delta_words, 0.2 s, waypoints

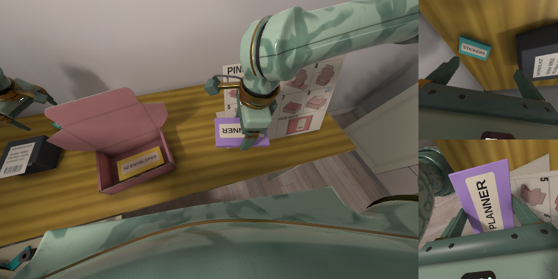R 88 320 199, 0 100 0, -2 0 100, 88. L -622 407 321, -31 94 10, -30 0 -95, 110. Base. Head -8 62. Camera 1303, 0 88 47, 100 0 0

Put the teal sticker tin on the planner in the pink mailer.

R left 4 down 19 near 1 ccw 5 close 8 L left 7 down 17 away 41 tipaway 1 cw 4 tipleft 2
